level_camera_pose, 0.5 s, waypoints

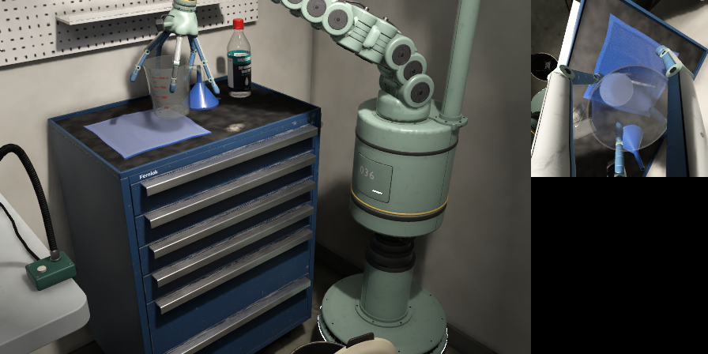R -251 455 1419, -22 98 0, -12 -3 99, 106, tips 0 -55 191, 103 -33 189, 40 55 191, -32 44 191, -117 -38 183. Camera 1561, 0 47 88, 100 0 0
R437614605478598500488497599106t500500500i500500500m500500500r500500500l500500500

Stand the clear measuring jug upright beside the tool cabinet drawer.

R433623609475597498494501600092t500527495m474475497r527488496l498499498
